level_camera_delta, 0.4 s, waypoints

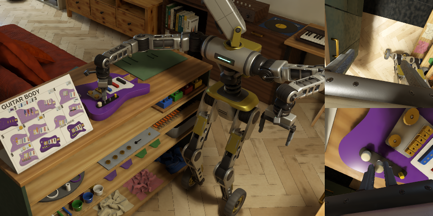R -260 1100 1597, 0 100 0, -7 0 100, 21. L 499 954 1143, 0 100 0, -76 0 65, 110. Base. Camera 1189, 3 59 81, 100 -4 0

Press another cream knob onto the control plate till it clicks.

R500506500500500500479 L500500500 B500500500
